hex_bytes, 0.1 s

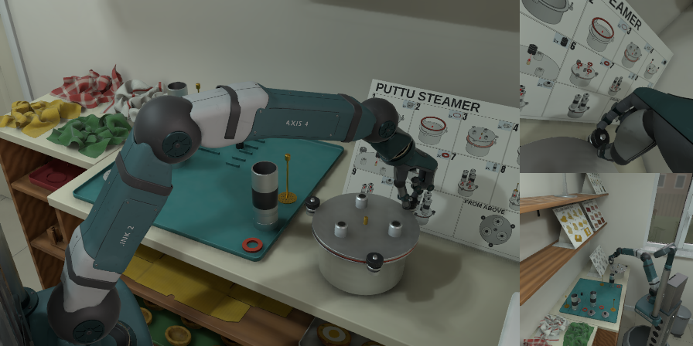R 288 650 876, 0 100 0, 93 0 38, 7, tips 4 31 124, 22 62 126, 6 45 70. Base. Camera 781, -1 56 83, 100 2 0

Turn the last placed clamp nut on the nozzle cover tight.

800800800800800800FFF8008008007F17FB7FD800800800800800800
